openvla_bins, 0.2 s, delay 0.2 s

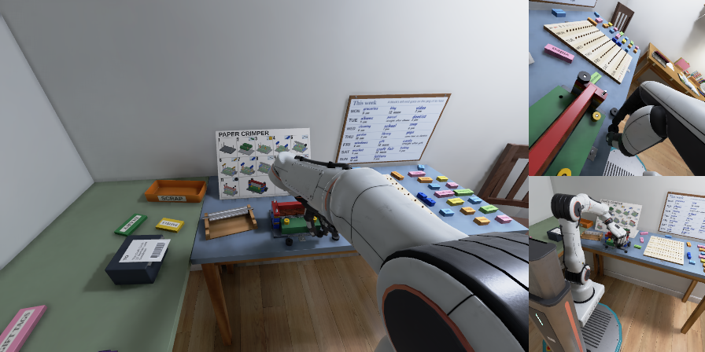R 189 187 683, -1 84 54, 100 -4 8, 8, tips 21 46 176, 22 86 178, 9 64 89, -14 61 79, -31 60 72. Base. Camera 577, 0 -84 -54

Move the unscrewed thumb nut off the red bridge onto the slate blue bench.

128 132 131 128 128 128 0 128 128 128 128 128 128 128 128 128 128 128 128 128 128 128 128 128 128
